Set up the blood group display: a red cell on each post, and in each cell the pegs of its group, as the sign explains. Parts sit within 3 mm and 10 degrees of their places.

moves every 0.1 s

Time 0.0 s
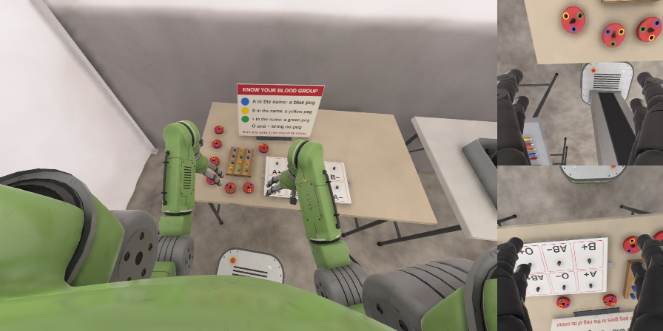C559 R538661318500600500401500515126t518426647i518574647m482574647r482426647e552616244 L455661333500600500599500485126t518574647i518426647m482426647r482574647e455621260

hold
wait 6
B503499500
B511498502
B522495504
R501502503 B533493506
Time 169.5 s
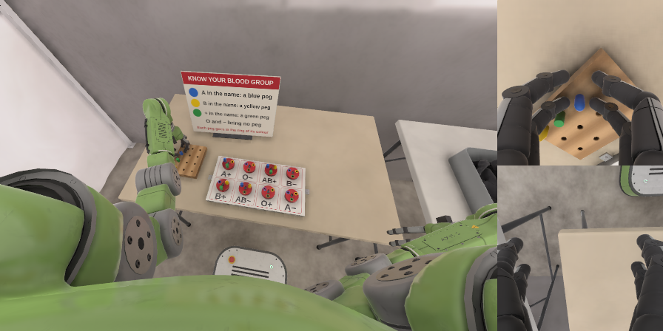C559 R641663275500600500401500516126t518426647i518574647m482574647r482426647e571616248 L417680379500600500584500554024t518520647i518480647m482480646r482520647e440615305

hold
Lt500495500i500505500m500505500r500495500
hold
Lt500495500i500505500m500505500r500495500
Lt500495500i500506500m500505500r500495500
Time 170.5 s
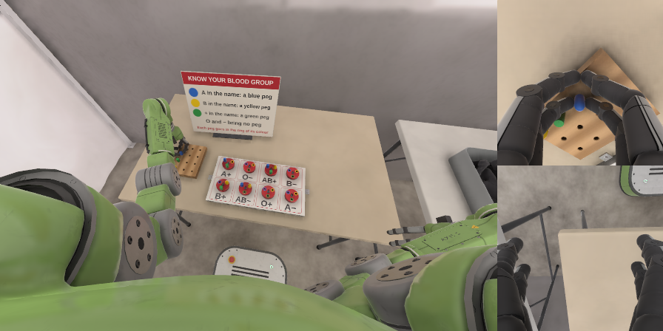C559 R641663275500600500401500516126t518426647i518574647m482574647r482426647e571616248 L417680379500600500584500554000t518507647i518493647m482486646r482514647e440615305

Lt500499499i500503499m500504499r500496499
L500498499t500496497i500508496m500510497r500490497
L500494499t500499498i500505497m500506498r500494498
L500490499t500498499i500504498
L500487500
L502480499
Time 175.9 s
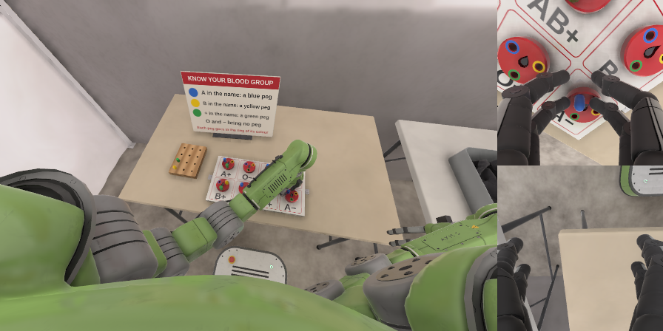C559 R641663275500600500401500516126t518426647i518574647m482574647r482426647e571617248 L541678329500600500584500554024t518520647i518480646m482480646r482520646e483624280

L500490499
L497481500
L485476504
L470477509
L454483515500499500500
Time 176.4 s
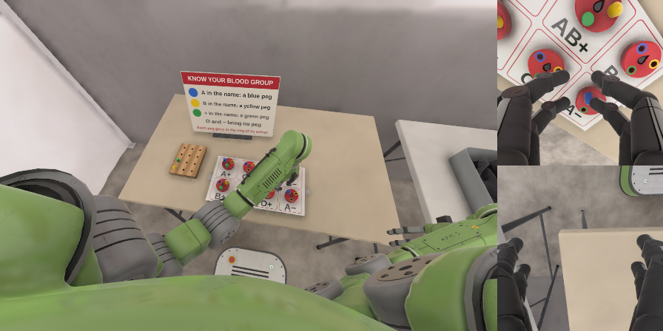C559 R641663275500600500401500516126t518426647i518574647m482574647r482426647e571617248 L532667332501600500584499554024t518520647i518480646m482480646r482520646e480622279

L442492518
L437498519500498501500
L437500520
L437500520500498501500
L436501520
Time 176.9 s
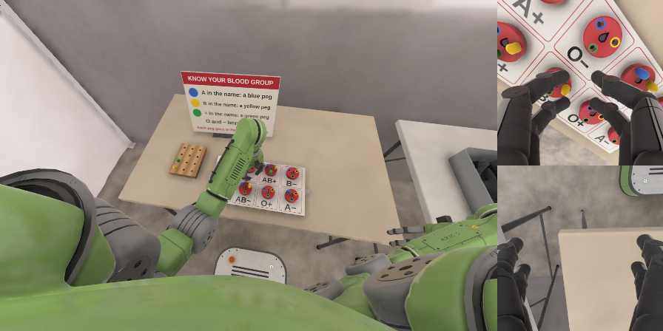C559 R641663275500600500401500516126t518426647i518574647m482574647r482426647e571617248 L500666342501600500582499557024t518520647i518480646m482480646r482520646e466622276

L436501520500499501500
L436501520500498501500
L437501520
L437501519500499501500
L436501520500498501500
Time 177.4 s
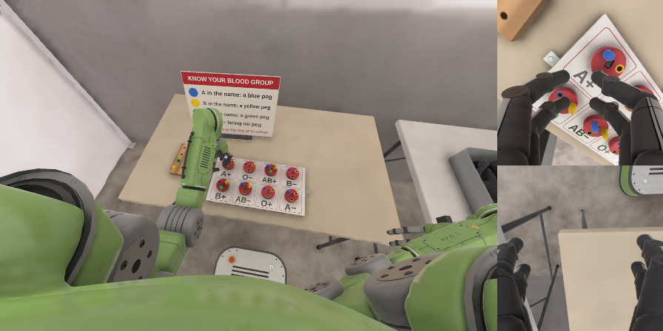C559 R641663275500600500401500516126t518426647i518574647m482574647r482426647e571617248 L467666353501600500581500559024t518520647i518480646m482480646r482520646e458620278

L436501520
L436501520501498501500
L437500520
L437501520500499501500
L439503519500499501500
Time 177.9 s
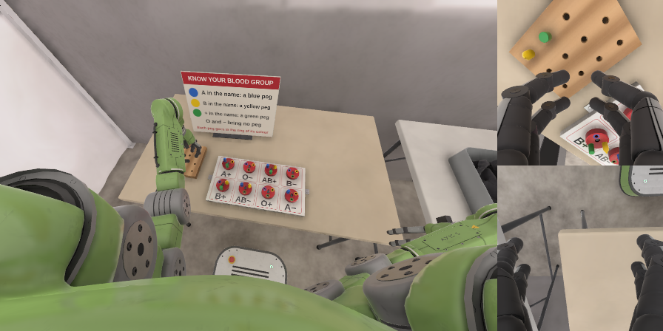C559 R641663275500600500401500516126t518426647i518574647m482574647r482426647e571617248 L437666362501600499579500561024t518520647i518480646m482480646r482520646e449617288

L445507517501498501500
L454510514
L469514509
L483515505
L493511502
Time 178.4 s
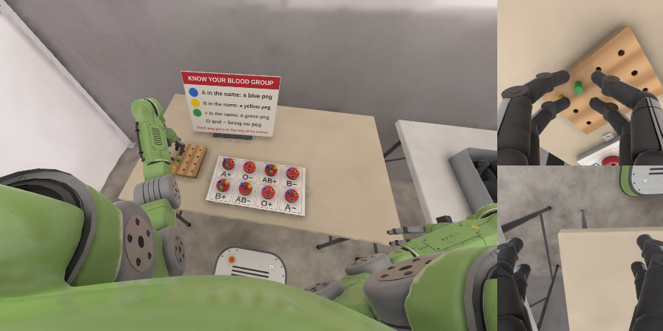C559 R641663275500600500401500516126t518426647i518574647m482574647r482426647e572617248 L416672368501600500578500562024t518520647i518480646m482480646r482520646e441616296

hold
hold
hold
L499506500
L498512500
L499514499
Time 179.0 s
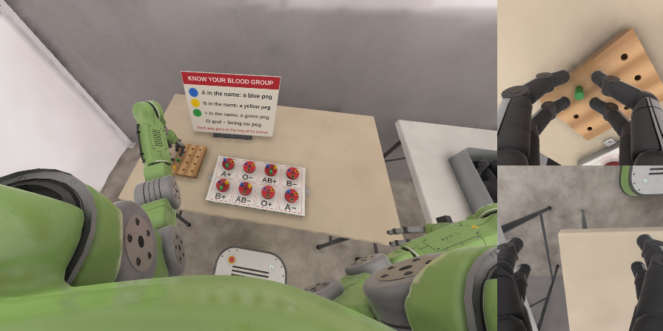C559 R641663275500600500401500516126t518426647i518574647m482574647r482426647e571617248 L415675369500600500578500562024t518520647i518480646m482480646r482520646e441617296

L499512499
L500511499
L500508500
L500505500500500500500
hold
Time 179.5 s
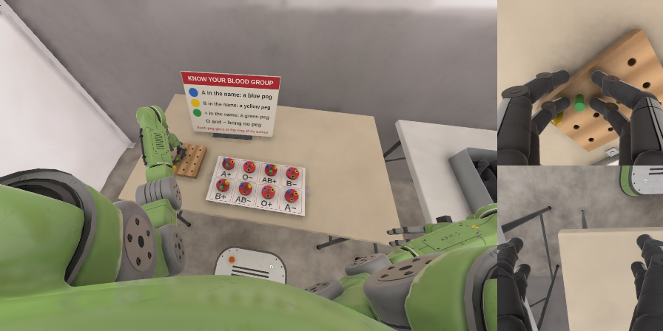C559 R641663275500600500401500516126t518426647i518574647m482574647r482426647e571617248 L415680369500600500578500562024t518520647i518480646m482480646r482520646e441619296

hold
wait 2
Lt500496499i500502500m500502500r500498500
Lt500494499i500505500m500505500r500495500
Lt500494500
Lt500496500i500505500m500505500r500495500
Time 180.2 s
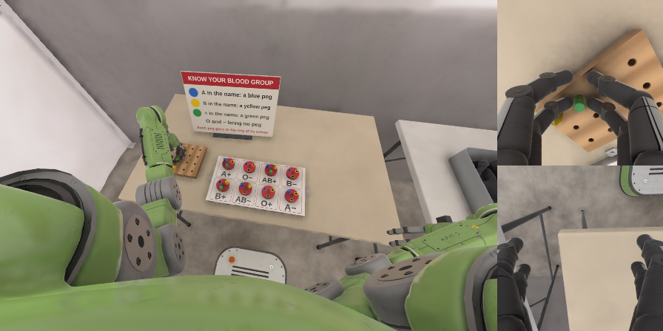C559 R641663275500600500401500516126t518426647i518574647m482574647r482426647e571617248 L415680369500600500578500563014t518514647i518484646m482484646r482516646e441619296

Lt500496500i500505500m500505500r500495500
Lt500495500i500505500m500505500r500495500
Li500505500m500505500r500495500
Lt500496500i500505500m500500499r500500499
Lt500495500i500505500m500500499r500500499
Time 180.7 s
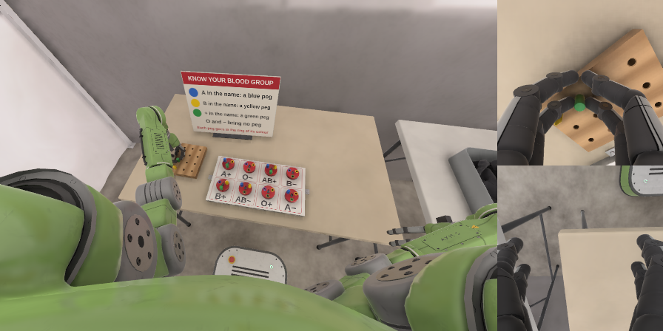C559 R641663275500600500401500516126t518426647i518574647m482574647r482426647e571617248 L415680369500600500578500563001t518508646i518491647m482486647r482514647e441619296

Li500505500
L500500499t500499499i500502499m500504499r500496499
L500496499t500497497i500507496m500509497r500491497
L500491499t500498498i500504497m500506498r500494498
L500487500
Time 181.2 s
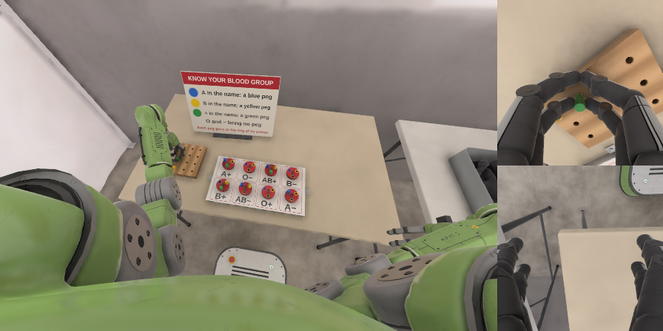C559 R641663275500600500401500516126t518426647i518574647m482574647r482426647e571617248 L415678369500600500578500563000t518506646i518494646m482487646r482513646e441618296

L501483499
L506475497i500503499
L514469493
L531473486
L548481479
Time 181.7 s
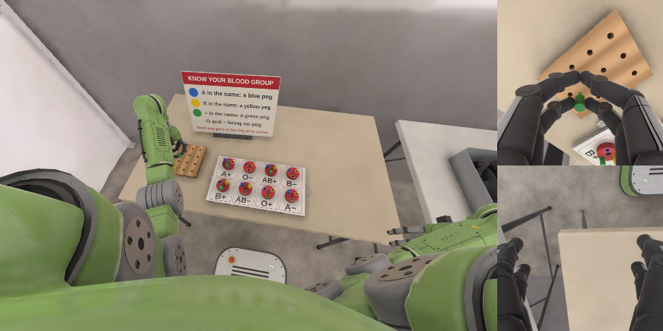C559 R641663275500600500401500516126t518426647i518574647m482574647r482426647e572617247 L422666366500600501578500563000t518506646i518493646m482487646r482513646e444615293

L558491474
L561497473
L561500472
L561501473
L562502473
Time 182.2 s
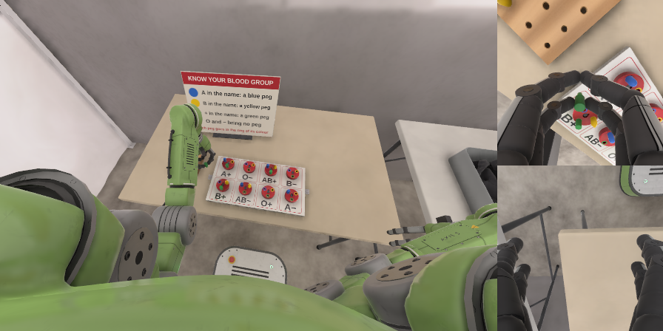C559 R641663275500600500401500516126t518426647i518574647m482574647r482426647e571617248 L457663351499600501578500563000t518506646i518493646m482487646r482513646e455619277

L562501472
L562501472
L562502473
L562502473
L561502472
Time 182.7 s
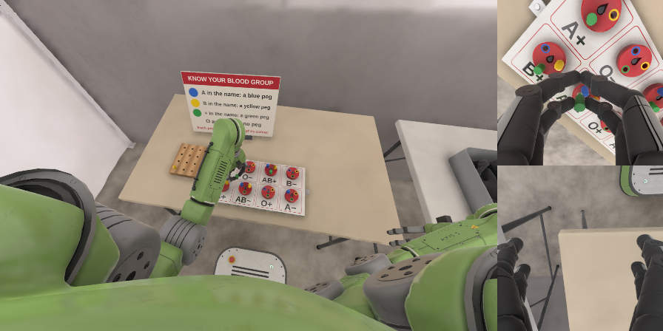C559 R641663275500600500401500516126t518426647i518574647m482574647r482426647e571617248 L486663339499600501578500563000t518506646i518493646m482487646r482513646e460621269

L561503473
L560506473
L552511477
L542517481
L527521488
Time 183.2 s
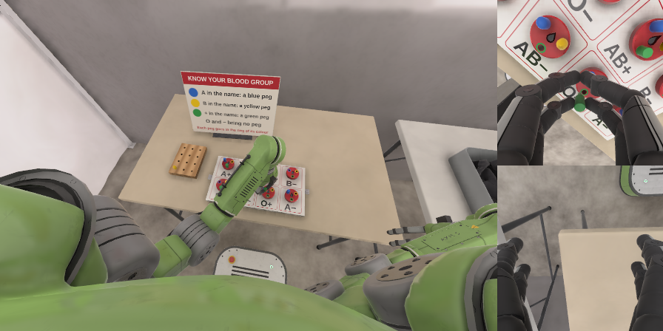C559 R641663275500600500401500516126t518426647i518574647m482574647r482426647e571617248 L515667327499600500578501563000t518506646i518493646m482487646r482513646e467625270

L513521494
L504513497
L501505498
hold
hold
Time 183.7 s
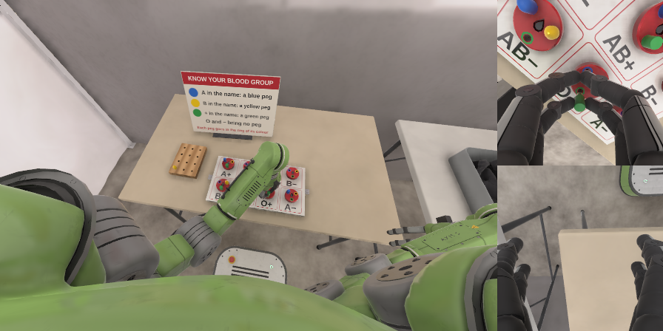C559 R641663275500600500401500516126t518426647i518574647m482574647r482426647e571617248 L519673325500600500578500563000t518506646i518493646m482487646r482513646e468627270

L500502500
L500503499
L500505499
L499506499
L499507500
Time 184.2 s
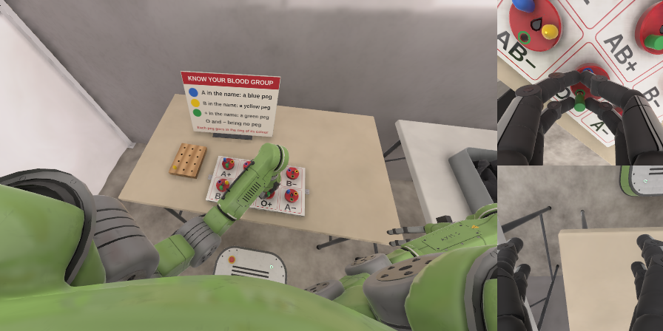C559 R641663275500600500401500516126t518426647i518574647m482574647r482426647e571617248 L519675325500600500578500563000t518506646i518493646m482487646r482513646e468628269

L499507500
L499507500
L499507499
hold
hold
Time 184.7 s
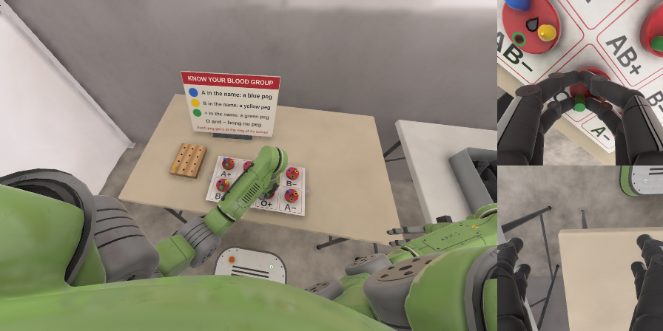C559 R641663275500600500401500516126t518426647i518574647m482574647r482426647e571617248 L519678325500600500578500563000t518506646i518493646m482487646r482513646e467629269

L500501500
hold
hold
Lt500499500i500502499
Lt500505500i500497500m500500499r500500499
Lt500511501i500490501m500495500r500505500
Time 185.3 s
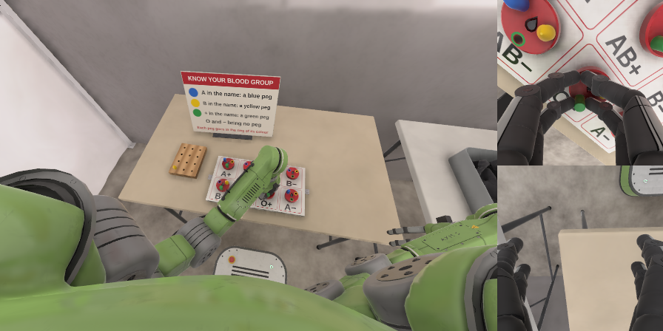C559 R641663275500600500401500516126t518426647i518574647m482574647r482426647e571617248 L519678325500600500578500563001t518509646i518492646m482486646r482514646e468630269

Lt500513501i500488501m500493501r500507501
Li500490501m500494501r500506501
Lt500505500
hold
Lr500502500
L499496499r500502500
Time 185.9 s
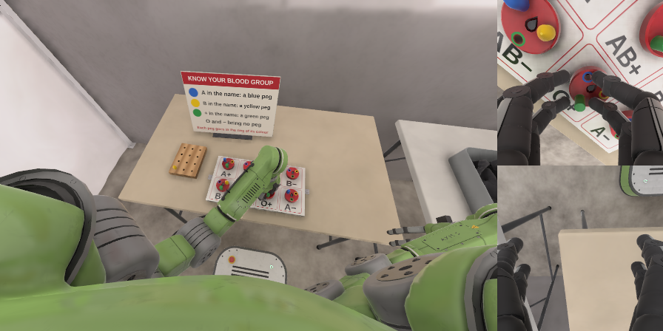C559 R641663275500600500401500516126t518426647i518574647m482574647r482426647e571617248 L519678325500600500578500563024t518520647i518480647m482480647r482520647e468630269

L499487499r500502500
L494479502
L483476507r500499500
L469479514r500499500
L455488520
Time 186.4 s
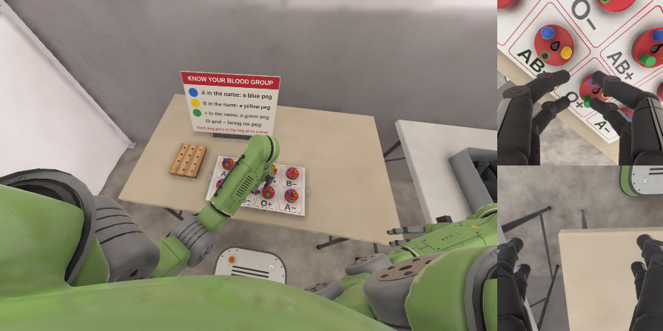C559 R641663275500600500401500516126t518426647i518574647m482574647r482426647e571617248 L509667329500600500578499562024t518520647i518480647m482480647r482520647e466625269

L446497523500501500500
L443501525
L442503525500501501500
L441503524500501501500
L441503523500501501500
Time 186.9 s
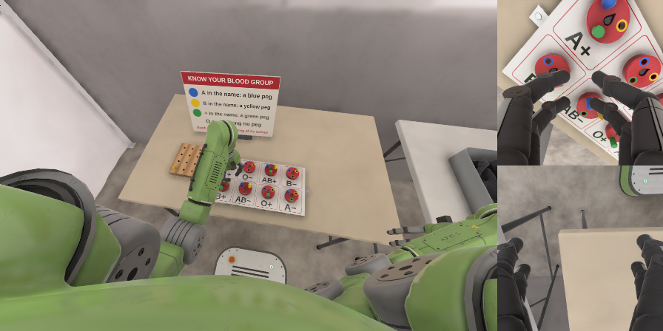C559 R641663275500600500401500516126t518426647i518574647m482574647r482426647e571617248 L479668342501600499579499561024t518520647i518480647m482480647r482520647e459624270

L441502522
L440502521
L440501519
L439500518
L439499516501499501500
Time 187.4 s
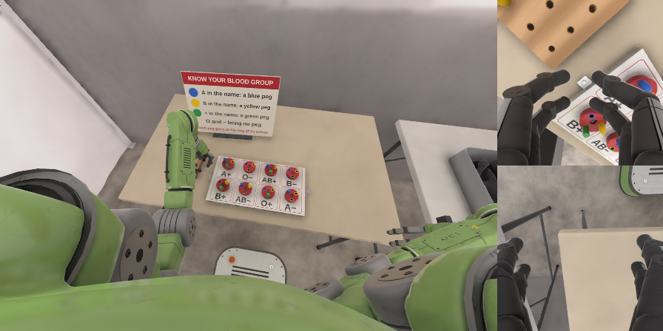C559 R641663275500600500401500516126t518426647i518574647m482574647r482426647e571617248 L447668352501600500579499561024t518520647i518480647m482480647r482520647e454621276

L439499514
L439499513500499501500
L443501512500499501500
L451505510
L462510507
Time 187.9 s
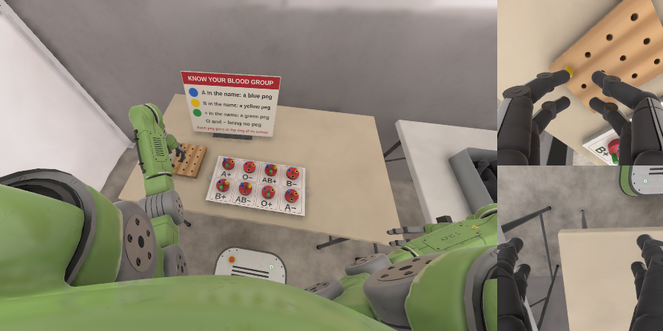C559 R641663275500600500401500516126t518426647i518574647m482574647r482426647e571617248 L421668357501600499578499562024t518520647i518480647m482480647r482520647e445618286

L476514504
L488513502
L496507501
L499501500501499501500
hold
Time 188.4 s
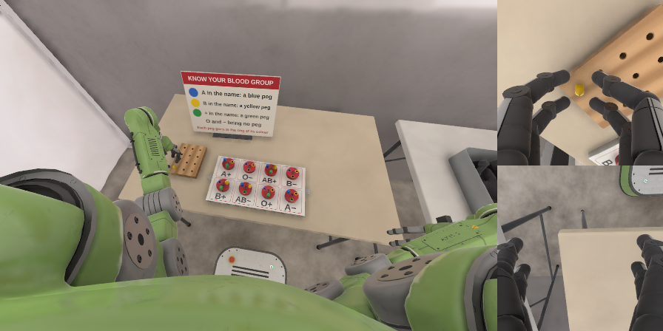C559 R641663275500600500401500516126t518426647i518574647m482574647r482426647e571617248 L414673359500600500578500563024t518520647i518480647m482480647r482520647e442619288

L500501499
L500504500
L499509500
L499512500
L500513499
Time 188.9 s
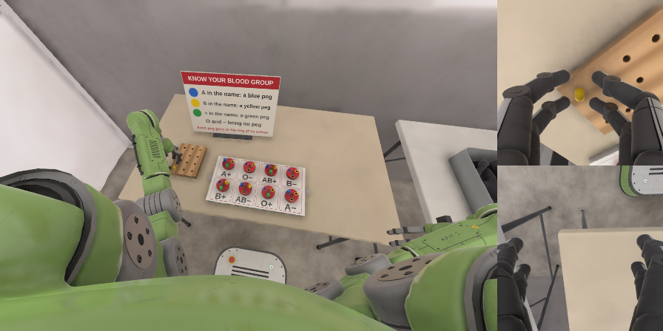C559 R641663275500600500401500516126t518426647i518574647m482574647r482426647e571617248 L413677359500600500578500563024t518520647i518480647m482480647r482520647e442620288

L500512499
L500510500
L500507500
hold
L500501499
hold
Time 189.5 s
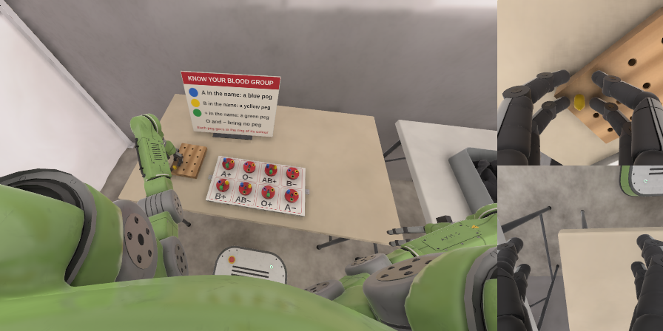C559 R641663275500600500401500516126t518426647i518574647m482574647r482426647e571617248 L413680359500600500578500563024t518520647i518480647m482480647r482520647e442622288

hold
Lt500495500i500506500m500506500r500495500
hold
Lt500495500i500506500m500506500r500495500
Lt500495500i500506500m500506500r500495500
Lt500495500i500506500m500506500r500495500
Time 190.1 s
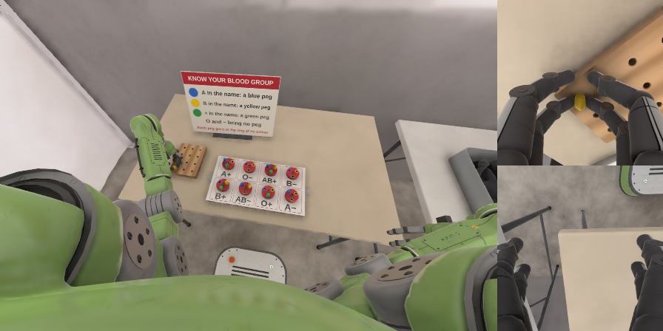C559 R641663275500600500401500516126t518426647i518574647m482574647r482426647e571617248 L413680359500600500578500563011t518514647i518487647m482486647r482515647e442622288

Lt500495500i500506500m500506500r500495500
Lt500495500i500506499m500501499r500500499
Lt500495500i500506499
Lt500495500
Lt500499499i500503498m500506498r500495498
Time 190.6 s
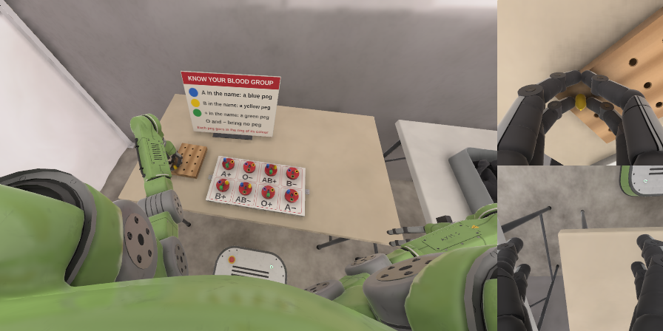C559 R641663275500600500401500516126t518426647i518574647m482574647r482426647e571617248 L414680359500600500578500563000t518508647i518494647m482487647r482515647e442622288

L500498499t500498498i500505497m500508497r500492498
L500494499t500495496i500510495m500513495r500487496
L500490500t500490495i500515493m500518492r500482493
L499486500i500515492m500519491r500482492
L503480499m500519492
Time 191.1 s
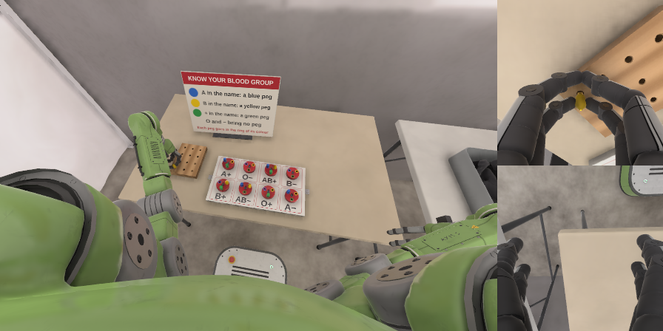C559 R641663275500600500401500516126t518426647i518574647m482574647r482426647e571617248 L413676359500600500578500563000t518507646i518496645m482489647r482513646e442621288

L509472499i500514493
L522471499m500518492
L541476498t500496498i500506497m500510496r500490496
L556485497t500499500i500502499m500506498r500494498
L563493497t500500499i500502499
